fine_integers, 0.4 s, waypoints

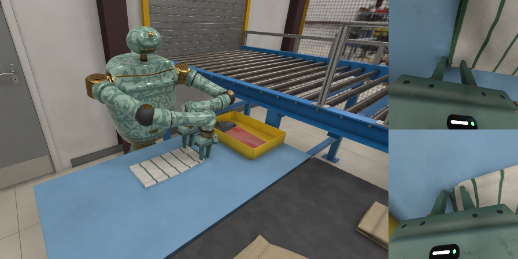R 475 112 13, 1 -6 -100, -1 -100 6, 33. L 332 111 13, 1 -5 -100, -1 -100 5, 34. Base. Camera 1167 -523 655, -69 56 -46, 62 78 3
47540,11200,1347,30841,-208,158,3262,33250,11111,1334,30947,-163,116,3362,0,0,0

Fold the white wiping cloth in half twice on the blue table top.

47595,11574,1012,30634,-210,224,1313,33245,11513,1018,30824,-118,74,1204,3,7,3
